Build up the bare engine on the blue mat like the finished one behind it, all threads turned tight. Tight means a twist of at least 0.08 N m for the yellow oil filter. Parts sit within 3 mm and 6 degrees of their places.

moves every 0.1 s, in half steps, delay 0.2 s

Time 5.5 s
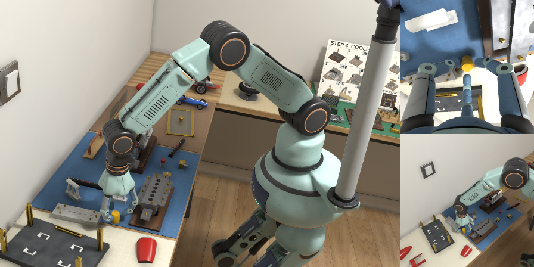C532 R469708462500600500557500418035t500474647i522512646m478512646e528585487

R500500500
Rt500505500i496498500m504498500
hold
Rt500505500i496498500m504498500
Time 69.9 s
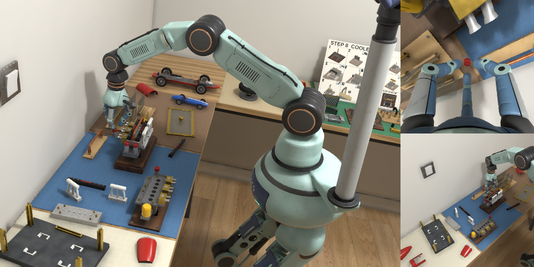C532 R450703573500600500406500465026t500479646i518510646m482510646e520597543

R501504498504498499500
R501510496511496500500
R502516494515494499500
R501516496515494499500
R501514498511494500500
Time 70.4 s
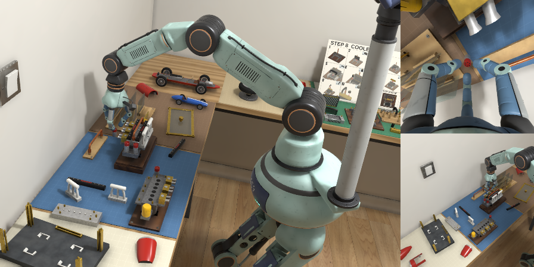C532 R450704573500600505407502463026t500479646i518510646m482510646e519596541

R501512498508496501500
R500508500508498501500
R500506500506498500500
hold
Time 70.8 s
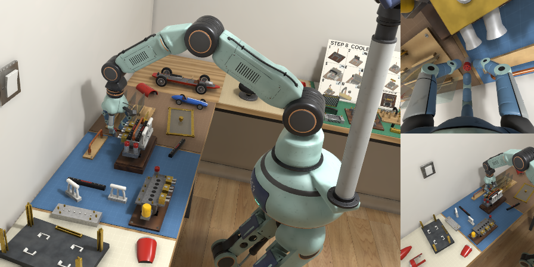C532 R450707573500599513408505460026t500479646i518510646m482510646e519596539

hold
hold
Rt500504500i497498500m504498500
hold
Rt500504500i496498500m504498500
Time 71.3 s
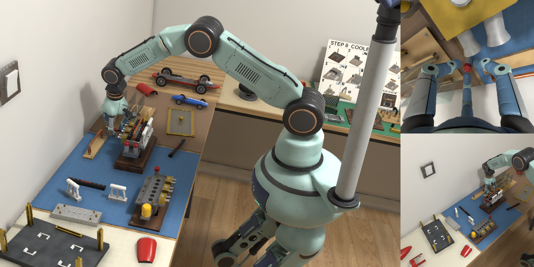C532 R450708573500599515409506460026t500479646i518510646m482510646e519597539

Rt500504500i496498500m504498500
Rt500504500i496498500m504498500
Rt500504500i496498500m504498500
Rt500501500i499500500m501499500
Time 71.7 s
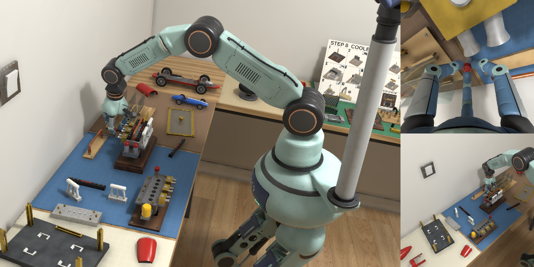C532 R450708573500599515409506460016t500484646i514508646m486508647e519597539

Rt500505497i493496496m508495495
Rt500511494i486491491m515491490
Rt500515492i482489488m519489487
Rt500514493m518490489
